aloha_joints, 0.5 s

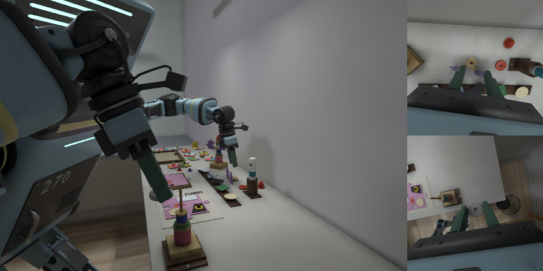R joints 125 61 -62 124 94 -98 40, 465 -254 229, 34 15 -93, 40 -92 0, 35. L joints 142 56 -115 95 -88 74 51, 582 368 83, 19 5 -98, 23 -97 0, 43. Torso joints 334. Base. Camera 568 -563 359, -12 98 -17, 99 12 -2
[2.482, 0.974, -1.999, 1.651, -1.537, 1.300, 0.885, 0.39, 2.177, 1.059, -1.088, 2.160, 1.638, -1.703, 0.693, 0.31, 0.334, 0.000, 0.000, 0.000]

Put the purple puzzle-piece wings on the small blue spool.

[2.464, 0.966, -2.017, 1.594, -1.525, 1.292, 0.877, 0.49, 2.178, 1.059, -1.088, 2.160, 1.638, -1.704, 0.693, 0.28, 0.334, 0.000, 0.000, 0.000]
